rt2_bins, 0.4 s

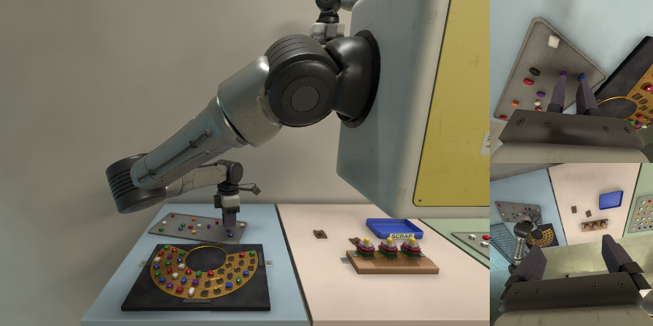R 525 46 569, 0 0 -100, 0 -100 0, 94. L 434 352 52, 0 -1 -100, -97 -23 0, 21. Camera -340 317 456, 97 -2 -25, -2 -100 1

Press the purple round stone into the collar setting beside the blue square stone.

0 128 128 128 128 128 128 0 138 133 116 128 129 125 198
